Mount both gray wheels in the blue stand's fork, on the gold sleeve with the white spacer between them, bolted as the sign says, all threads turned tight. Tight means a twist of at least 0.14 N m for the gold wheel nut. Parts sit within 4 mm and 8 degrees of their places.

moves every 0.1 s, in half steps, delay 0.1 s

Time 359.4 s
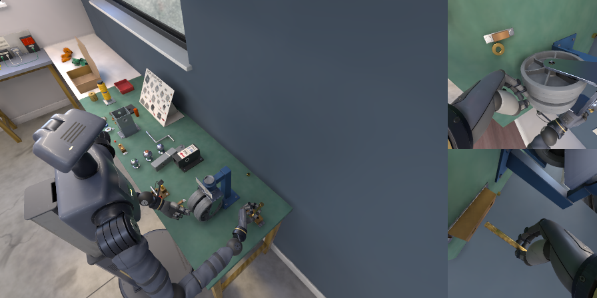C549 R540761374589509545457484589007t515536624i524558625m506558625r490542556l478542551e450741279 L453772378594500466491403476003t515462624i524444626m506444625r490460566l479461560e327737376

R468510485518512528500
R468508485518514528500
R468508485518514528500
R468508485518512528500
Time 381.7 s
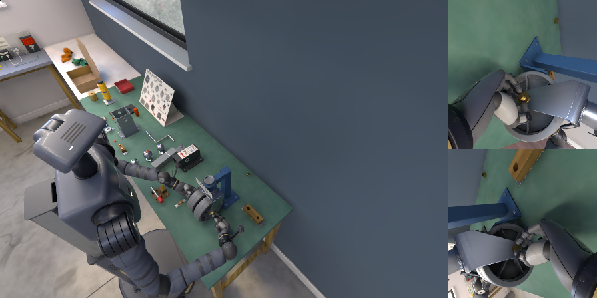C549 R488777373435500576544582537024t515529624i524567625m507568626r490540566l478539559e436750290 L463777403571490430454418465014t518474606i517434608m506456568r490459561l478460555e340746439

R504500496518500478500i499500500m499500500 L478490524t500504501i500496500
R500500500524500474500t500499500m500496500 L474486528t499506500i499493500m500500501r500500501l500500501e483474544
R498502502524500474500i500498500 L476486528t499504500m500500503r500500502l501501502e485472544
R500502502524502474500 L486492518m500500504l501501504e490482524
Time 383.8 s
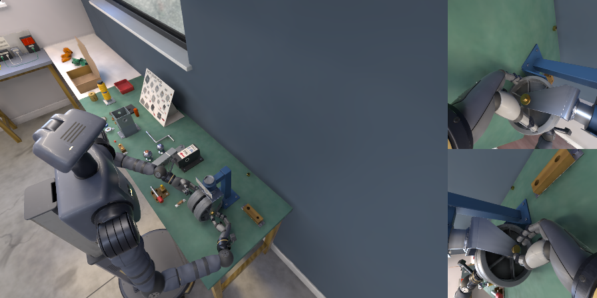C549 R488777373436500577565552555026t515527625i524568626m507567626r490540566l478539559e430752293 L458774409570490430454418465096t515512623i524395625m506395625r490460566l479461559e336740448

L501476538518512498500t500485502i500514501m500512500
L523476544530520495500t500489501i500512500m500512500
L545478541540526495500i500511500m500512500
L555480537544530495500i500511500m500512500
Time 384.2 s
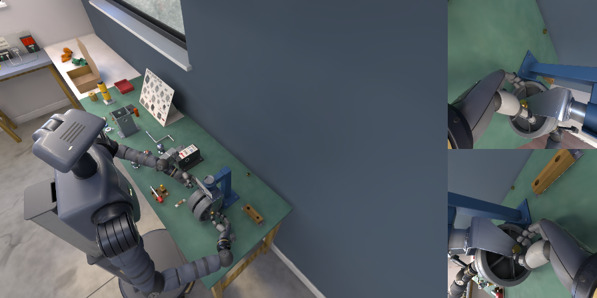C549 R488777373436500577566552555026t515527625i524568626m507567626r490540566l478539559e430752293 L462769418560505420446429455069t515495626i524412626m506411625r490460566l479461559e343734461

L557480535544532497500t500499498i500511500m500512500
L557480535546530497500t500493499i500511500m500512500
L557480533546530495500t500490500i500510500m500510500
L557480531546530495500t500489500i500505500m500505500
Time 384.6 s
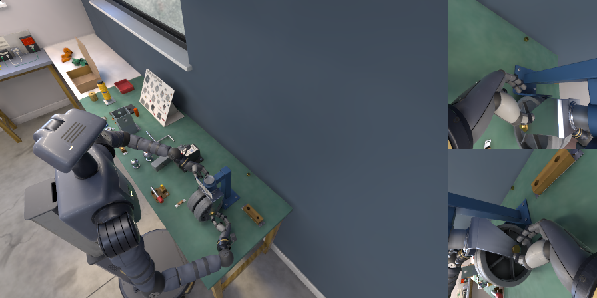C549 R488777373436500577566552555026t515527625i524568626m507567626r490540566l478539559e430752293 L474766425540533414433447448049t515490625i524426626m506426625r490460566l479461559e360728471

L557480531546530495500t500489500i500503500m500503500
L557482531544530495500t500498500
L555480529544530495500t500497499i500504499m500504499r500499499l500499499
R500500500 L555480529546530495500t500497500i500501500m500501500r500499500l501500500
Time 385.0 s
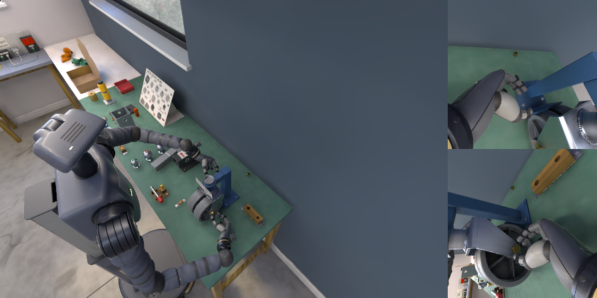C549 R488777373436500577565552555026t515527625i524568626m507567626r490540566l478539559e430752293 L486763432523560423419468451038t515482624i524430625m506430625r490460566l478461559e376722475

L555482529546530495500i500501500m500501500
L555482529546530495500t500493499i500502499m500502499r500500498l500500499
L554482527546530495500t500499500i500499500m500499500r500501500l500500501
L554482527546530495500t500499500l500500501
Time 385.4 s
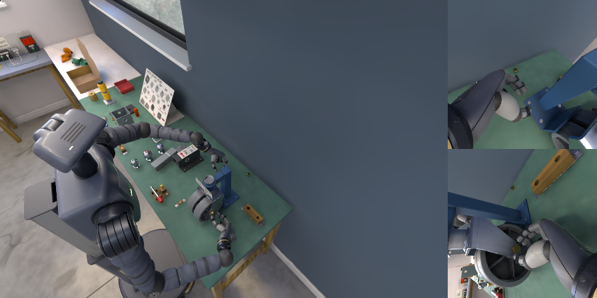C549 R488777373436500577565552555026t515527625i524568626m507567626r490540566l478539559e430752293 L497760440509583445408486464030t515476624i524432625m506432625r490460565l479461559e391716475

L554482527546530495500r500500501
L552482527546530495500
L552484525544530495500
L552486525544530495500
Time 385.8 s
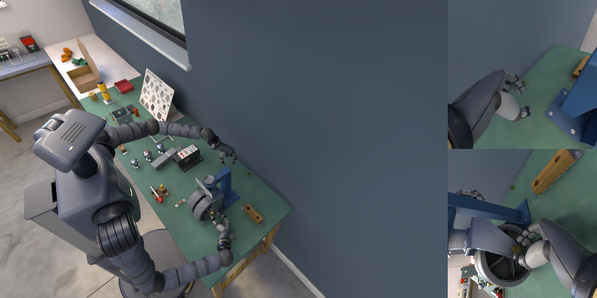C549 R488777373436500577565552555026t515527625i524568626m507567626r490540566l478539559e430752293 L511757448502598479401499487033t515477624i524430625m506430625r490460566l479461560e405709472

L552486525546530493500
L552484527546530493500
L552488527542528495500e550466477
L556496523530520495500
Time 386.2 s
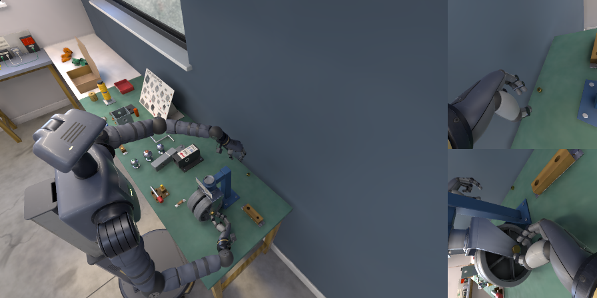C549 R488777373436500577565552555026t515527625i524568626m507567626r490540566l478539559e430752293 L523754455505599510401504510033t515477624i524430625m506430625r490460566l479461560e416702467

L554502517518512498500
L532504509510506498500
hold
hold
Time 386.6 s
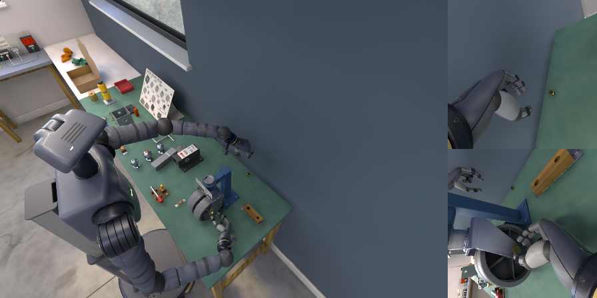C549 R489777373436500577565552555026t515527625i524568626m507567626r490540566l478539559e430752293 L529755457506598516401504514033t515477624i524430625m506430625r490460566l479461560e423700462

L498498500
L500500500
L502504498
R500498500e496510502 L500510500e500508500
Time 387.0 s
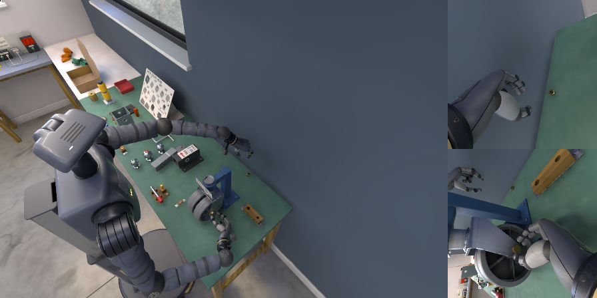C549 R488777373436500577565552555026t515527625i524568626m507567626r490540566l478539559e430752293 L529755457507598516401504514033t515477624i524430625m506430625r490460566l479461560e423700462

Re496518500 L498514500e500514500
Re498522496 L498520502e500520500
Re500524494 L500524500e502526500
Re500530492 L500530498e502532500
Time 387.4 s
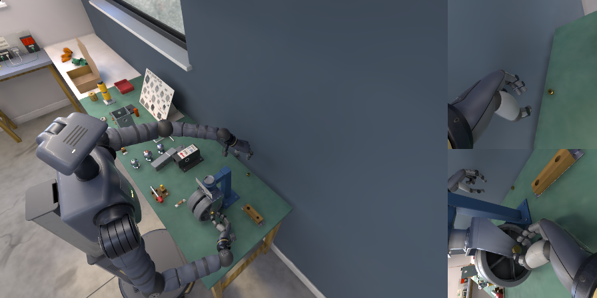C549 R488777373436500577566552555026t515527625i524568626m507567626r490540566l478539559e429756293 L528760457507598516401504514033t515477624i524430625m506430625r490460566l479461560e423704462

Re500534492 L500534498e500536500
Re502536492 L500536500e500538500
R500498500e502538492 L500538502e502538500
Re504538492 L500540502e502540500
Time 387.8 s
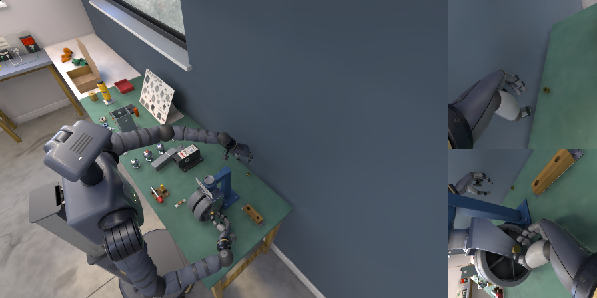C549 R488777373436500577566552555026t515527625i524568626m507567626r490540566l478539559e429764291 L528768457506598516401504514033t515477624i524430625m506430625r490460566l479461560e423713462

Re504538494 L500540500e500540500
Re504538494 L500540498e500540500
Re506538494 L500538500e500540500
Re506536494 L500536500e500538500
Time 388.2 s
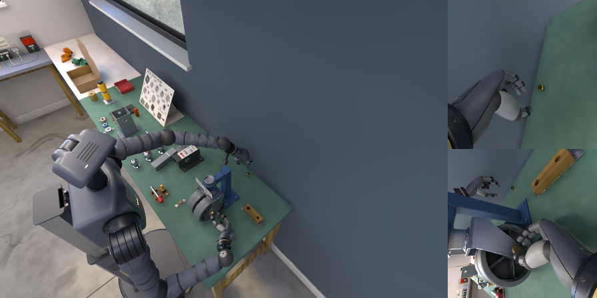C549 R488777373436500577566552555026t515527625i524568626m507567626r490540566l478539559e430773289 L529777457507598516401504514033t515477624i524430625m506430625r490460566l479461560e423722462

R500500500e506532496 L500532500e500532500
Re506526496 L500526500e500528500
Re506520498 L500522500e500522500
Re504516500 L498518500e500516500
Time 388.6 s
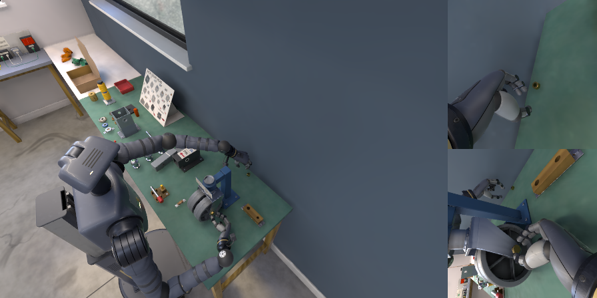C549 R488777373436500577566552555026t515527625i524568626m507567626r490540566l478539559e431779288 L529783457507598516401504514033t515477624i524430625m506430625r490460566l479461560e423728462

R500502500 L498510500e500510502
R500502500 L500504500e500506500
hold
hold
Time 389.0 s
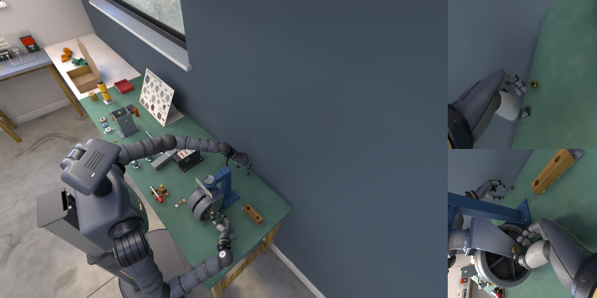C549 R488777373436500577566552555026t515527625i524568626m507567626r490540566l478539559e432780288 L529784457507598516401504514033t515477624i524430625m506430625r490460566l479461560e423730462

hold
L514508490500498500500
L530514477
L536516471498498500500
L534516473
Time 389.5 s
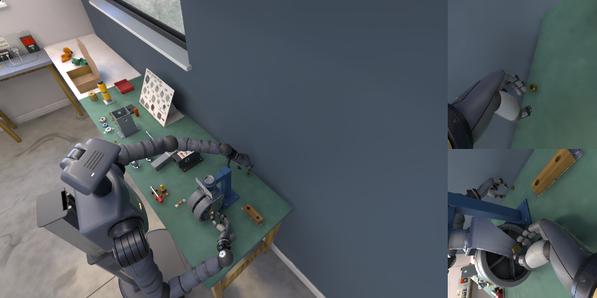C549 R488777373436500577566552555026t515527625i524568626m507567626r490540566l478539559e432780288 L533786454506599516401504513033t515477624i524430625m506430625r490460566l479461560e428730455

L524520482500498500500
L514522492
L506522498
L502520498
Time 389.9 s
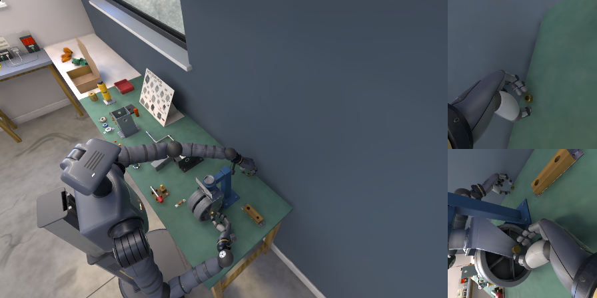C549 R488777373436500577566552555026t515527625i524568626m507567626r490540566l478539559e432780288 L537791450506599515401504512033t515477624i524430625m506430625r490460566l479461560e433730447

L500514500
hold
hold
hold
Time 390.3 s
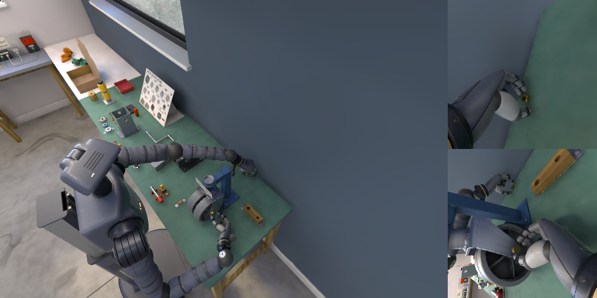C549 R488777373436500577566552555026t515527625i524568626m507567626r490540566l478539559e432780288 L538792450506599516401504512033t515477624i524430625m506430625r490460566l479461560e433731446

L492504504496502502500
L484502506492502502500
L480500506488504504500
L478500508486506506500
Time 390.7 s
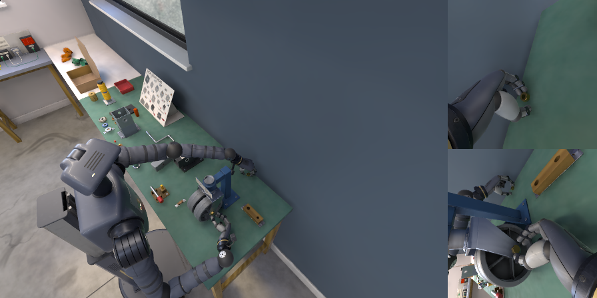C549 R488777373436500577565552555026t515527625i524568626m507567626r490540566l478539559e432780288 L535793451504599510401503513031t515476624i524430625m506430625r490460566l479461560e431732450

L480500506484506506500
L484500506484506506500
L496502504490504504500
L506504500
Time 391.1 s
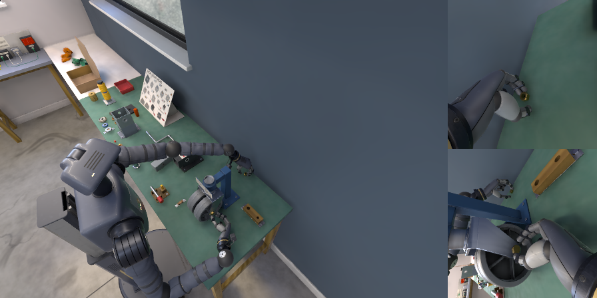C549 R488777373436500577566552555026t515527625i524568626m507567626r490540566l478539559e432780288 L532793452500600500402500517033t515477624i524430625m506430625r490460566l479461560e431732450

L508504498
L504504498
hold
Lt500498500
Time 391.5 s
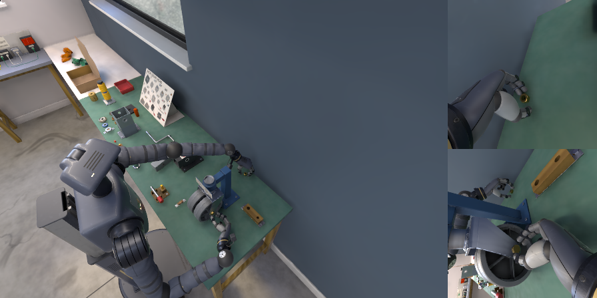C549 R488777373436500577566552555026t515527625i524568626m507567626r490540566l478539559e432780288 L533793451500600500402500517034t515478624i524430625m506430625r490460566l479461560e432731448

Lt500494500i500504500m500504500
Li500505500m500505500
Lt500494500i500505500m500505500
Lt500494500i500505500m500505500
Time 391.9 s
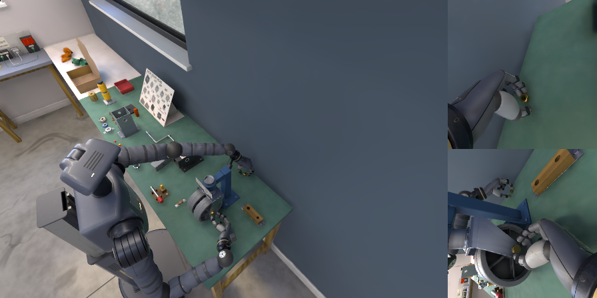C549 R488777373436500577566552555026t515527625i524568626m507567626r490540566l478539559e432780288 L532793451500600500402500517026t515475625i524434625m506434625r490460566l479461560e432731448

Lt500494500i500505500m500505500
Lt500493499i500505500m500505500
Lt500493499i500505500m500505500
Lt500493499i500505500m500505500
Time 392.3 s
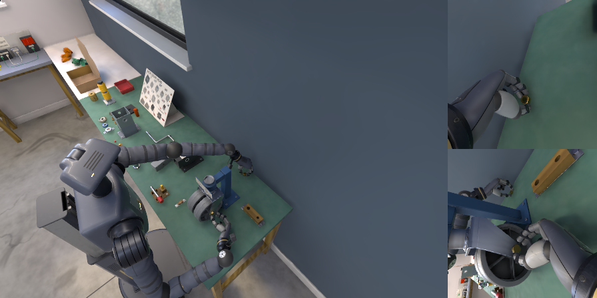C549 R488777373436500577566552555026t515527625i524568626m507567626r490540566l478539559e432780288 L532793451500600500402500517017t515471625i524439626m506440625r490460566l479461560e432731448

Lt500498500i500501500m500505500
Lt501491497i499504498m500503498r500500499l500500499
Lt502482495i498508497m499505497r500500497l501500497
Lt503475491i498511496m499508495
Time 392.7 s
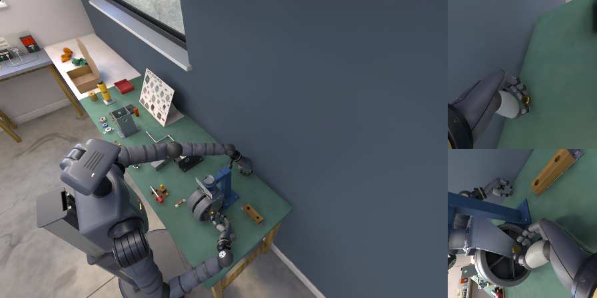C549 R488777373436500577566552555026t515527625i524568626m507567626r490540566l478539559e432780288 L533793451500600500402500517014t515470624i524441625m506442625r490460565l479461559e432731448

Lt503477492r500500497l501499497
Li498512495m500508496r500500497l501500497
L500502500r500500497
L496490502i497513496r500500497l500500498
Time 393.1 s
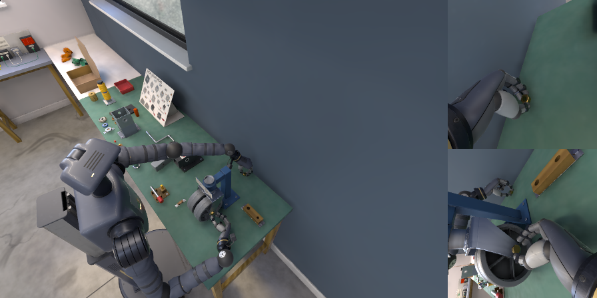C549 R488777373436500577566552555026t515527625i524568626m507567626r490540566l478539559e432780288 L533793451500600500402500517012t515468624i524440625m506443624r490460561l479461555e432731448

L492476504t502482494i498511496m500507497r500500497l500500498
L482466508t502486496i498510497m500505498l500500498
L474470508r500499498l500499498
L482484506
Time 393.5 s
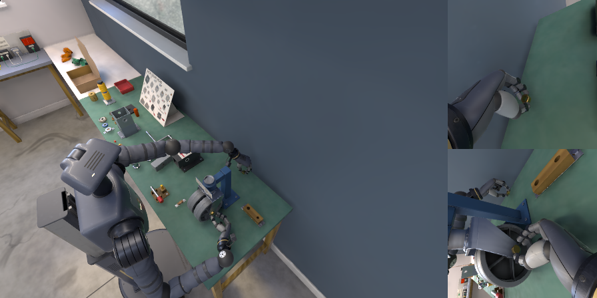C549 R488777373436500577565552555026t515527625i524568626m507567626r490540566l478539559e432780288 L529787453500600500402500517012t515469624i524440626m506443625r490460558l479460553e427731456

L494494502r500499499
hold
Lr499499499l500499499
hold
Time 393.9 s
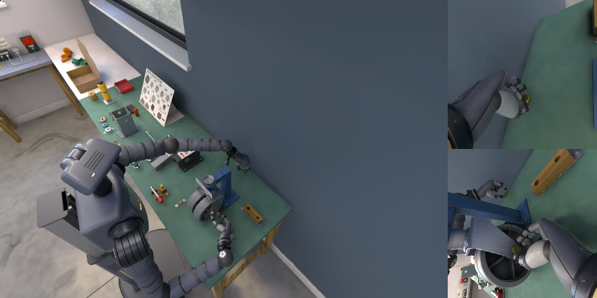C549 R489777373436500577565552555026t515527625i524568626m507567626r490540566l478539559e432780288 L528786453500600500402500517012t515469624i524440626m506443625r490459557l479459552e426731457

L500496500e500490502
Re498490500 L500492500r500498499e500486502
R500502500e496484502 L500484500e500484500
Re494480504 L498480500e500480500
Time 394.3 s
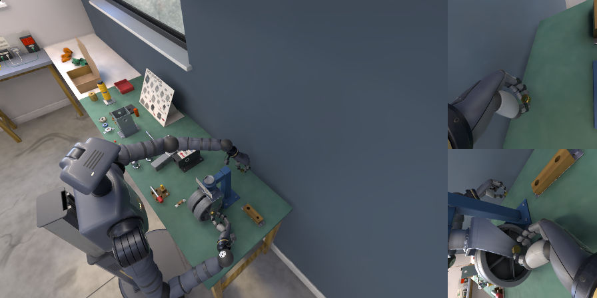C549 R489777373436500577565552555026t515527625i524568626m507567626r490540566l478539559e431779288 L528784453500600500401500517012t515469624i524440626m506443625r490457556l478459551e426728458

Re494476504 L500474500e500474500
Re494470504 L500470500e500468500
Re494466504 L500466498e500464500
Re494464506 L500462500e500462500
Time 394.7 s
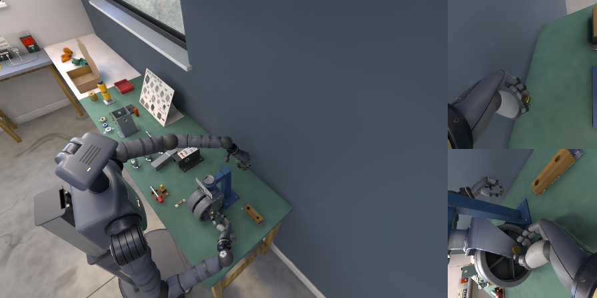C549 R488777373436500576565552555026t515527625i524568626m507567626r490540566l478539559e430772289 L528778453500600500402500517012t515469624i524440626m506443625r490457556l478459551e426721458

Re494464506 L500460500e500462500
Re496464506 L498460500e500462500
Re496462508 L498460500e500460500
Re498460508 L500460500e500458500
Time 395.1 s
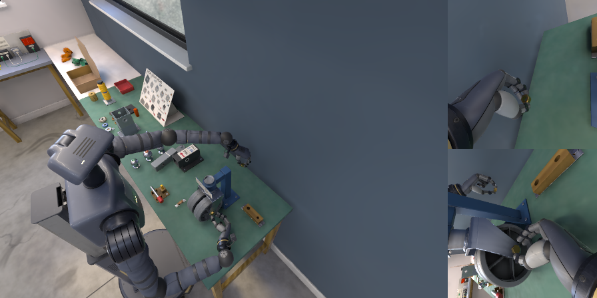C549 R488777373436500577565552555026t515527625i524568626m507567626r490540566l478539559e429764291 L528768453500600500402500517012t515469624i524440626m506443625r490457556l478459551e426713458

Re500460508 L500462500e500460498
Re500464508 L500464500i498511496e500464498
Re500468508 L500468500e500468500
Re500474506 L500472500e500472500
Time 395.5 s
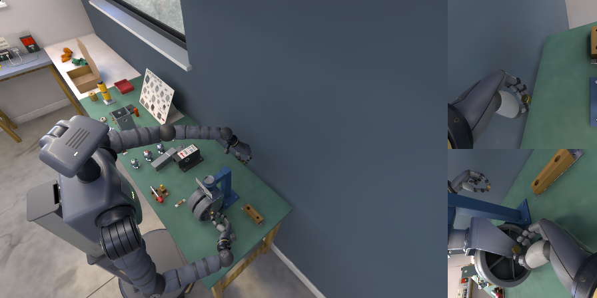C549 R488777373436500576565552555026t515527625i524568626m507567626r490540566l478539559e429756293 L528761453500600500402500517012t515469624i525440626m506443625r490457556l478459551e426704457

Re500478504 L500476500e500476500
R500498500 L500482500e500482500
L500488500e500488500
hold
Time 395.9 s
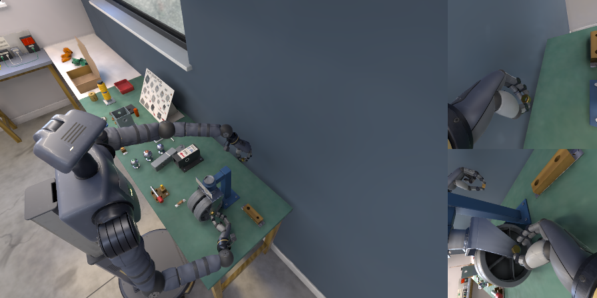C549 R488777373436500576565552555026t515527625i524568626m507567626r490540566l478539559e430752294 L528757453500600500402500517012t515469624i525441626m506443625r490457556l478459551e426700457

hold
hold
hold
R498498502 L490482496494492506500
R496498504 L480470490488482512500
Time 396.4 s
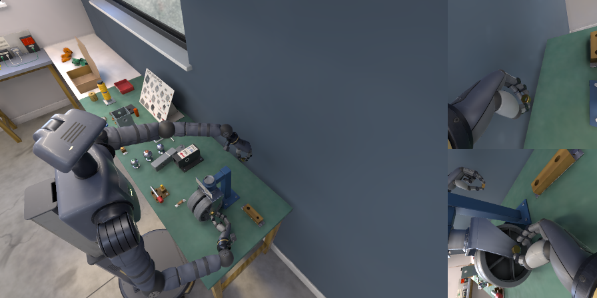C549 R488777373436500577565552555026t515527625i524568626m507567626r490540566l478539559e429752294 L528755452498600498401498515012t515469624i525441626m506443625r490457556l478459551e426700458

R494500506 L470482487482474516500
R494500506 L462504485476468520500
R494498506 L460514485474466524500
R496498506 L460514483474466524500
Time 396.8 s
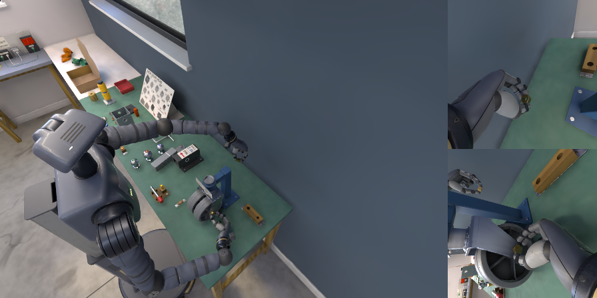C549 R487777374436500577565552555026t515527625i524568626m507567626r490540566l478539559e429752294 L519754449486597480401484494012t515469624i525441626m506443625r490457556l478459551e423700462

L460514483474464524500
L460514483474464524500
L458516485474466524500
L458516485474466524500
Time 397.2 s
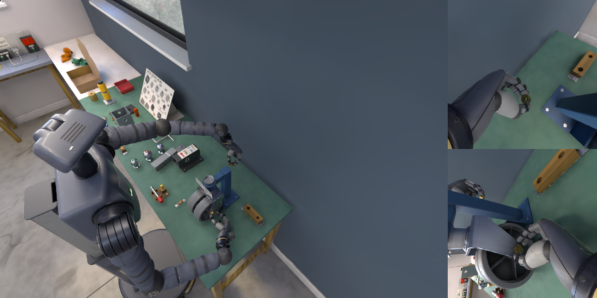C549 R487777375436500577565552555026t515527625i524568626m507567626r490540566l478539559e428752294 L510757444477587457411463473012t515469624i525441626m506443625r490457556l478459551e419704464

L458516483476466524500
L458516483476466524500t503484496i497512496m500504499e474514514
L456516483474466524500e472514514
L456516483474464524500
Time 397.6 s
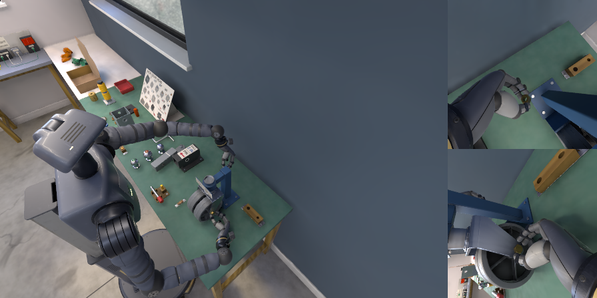C549 R487777375436500577565552555026t515527625i524568626m507567626r490540566l478539559e429752294 L500761439477573435429442460012t515469625i525440626m506442625r490457556l478459551e413708467

L456516483474464524500
L456518483474466522500
L456516483474466522500
L454516481474466524500
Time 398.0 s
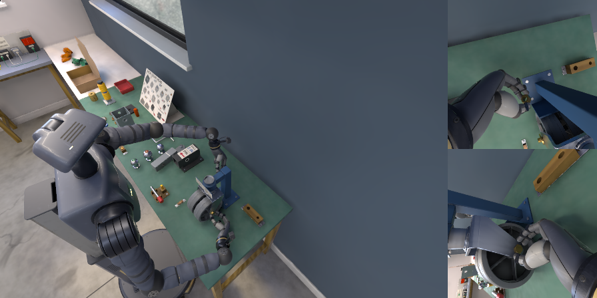C549 R487777375436500577565552555026t515527625i524568626m507567626r490540566l478539559e429752294 L491764435486555417453423457012t515469625i524440626m506442625r490457556l478459551e405713469

L454518481474466524500
L454518481474466524500
L454516481474466524500
L454516481476466524500
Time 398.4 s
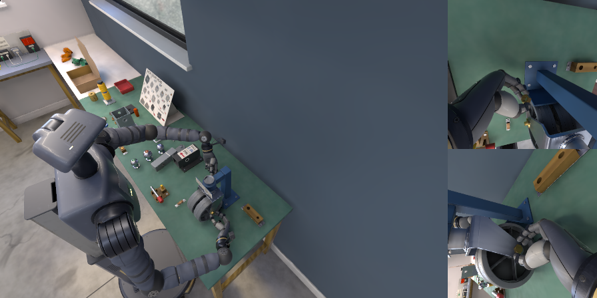C549 R487777375436500577565552555026t515527625i524568626m507567626r490540566l478539559e429752294 L481767430501536407479409464012t515469625i524440626m506442625r490457556l478459551e394719471

L454518481476466522500e446518509
L454516479474466522500e444516509
L452516479474466524500
L452516479474466524500
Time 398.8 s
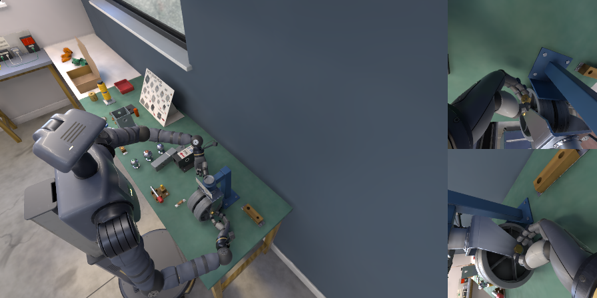C549 R487777375436500577565552555026t515527625i524568626m507567626r490540566l478539559e429752294 L471770425522520405505402480012t515469625i524440626m506442625r490457556l478459551e382723473

L452516477474466522500
L454516477474464522500
L454516477474464524500
L452516477474466524500
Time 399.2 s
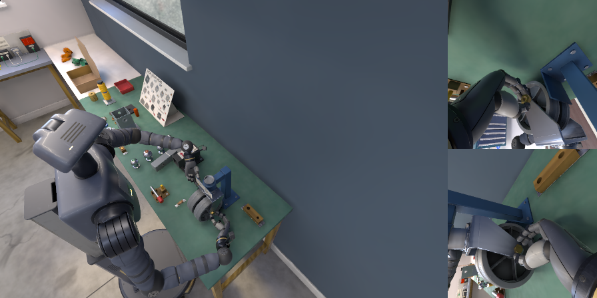C549 R487777375436500577565552555026t515527625i524568626m507567626r490540566l478539559e429752294 L462773420545508411525403504012t515469625i524440626m506442625r490457556l478459551e368727472

L456514475476468522500
L461514471478468520500
L483510462482476516500
L505506460488486510500
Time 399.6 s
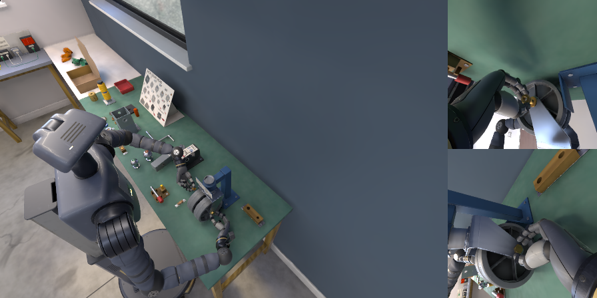C549 R487777375436500577565552555026t515527625i524568626m507567626r490540566l478539559e429752294 L455776414564503423536410526012t515469625i524440626m506442625r490457556l478459551e357729470

L510502474
hold
L500500500
hold
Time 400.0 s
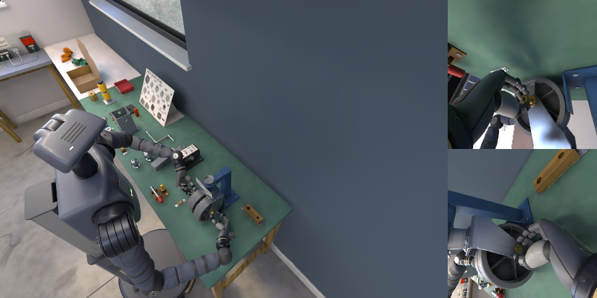C549 R487777375436500577565552555026t515527625i524568626m507567626r490540566l478539559e429752294 L456776411565503424537412529012t515469625i524440626m506442625r490457556l478459551e358730469

R498500500t500505500i500495500m500495500
R498502502i500494500m500494500
R498502504502500498500t500505500i500494500m500494500
Rt500500499i500494500m500494500
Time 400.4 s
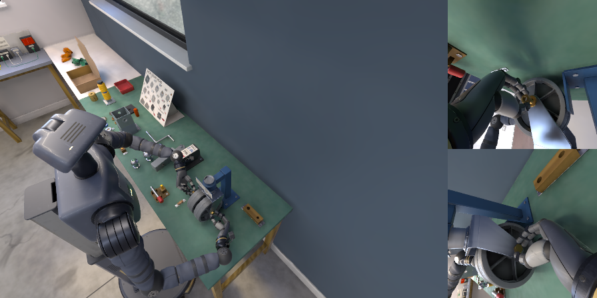C549 R487777375436500577566551555017t515530625i524562626m507562626r490540566l478539559e428752295 L456776411565503424537412529012t515469625i524440626m506442625r490457556l478459551e358730469

R498500502i500494500m500494500
Rt500502499i500498499m500499499 L504500498502502502500
Rt501512498i499496498m499497498r500500499l501500499 L506500494504504504500
R498498502t502520495i498493497m499494496r500500497l501500497 L506500492
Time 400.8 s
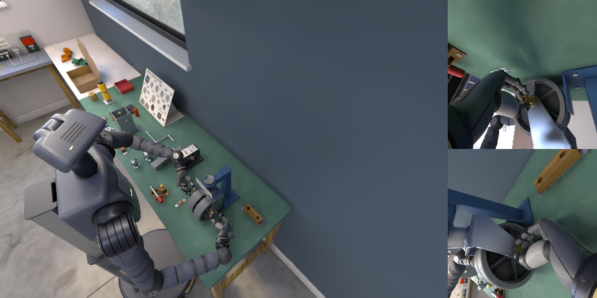C549 R487777375436500577566551555015t515530624i524560626m506559625r490540566l478539559e428752295 L457776410564505423539412527012t515469625i524440626m506442625r490457556l478459551e360730469

R496498502t502524492i498490496m499491495 L506500492502502500500
Rt503522492i498489496r500500497 L506500494
R498500504i498488496r500500497l501500498 L506500496
Rm500491497l501501498 L504500494
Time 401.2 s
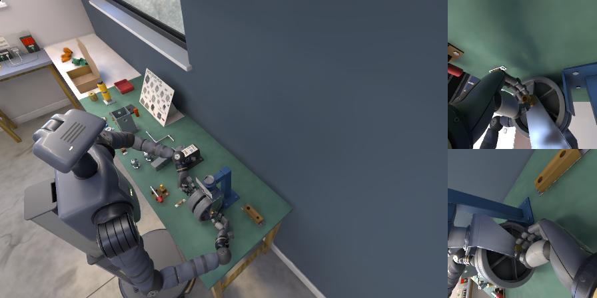C549 R486777375436500577566551555012t515532624i524560625m506558624r490540562l479539556e428752295 L459776408563505423539412526012t515469625i524440626m506442625r490457556l478459551e362731468

Rt503521493m500492497r500500497l500501498 L504500494
Rl500500498
Rr500501497l500500498 L500500500t504484495i497513495m500505498
Lt504482494i497514494m500506497
hold
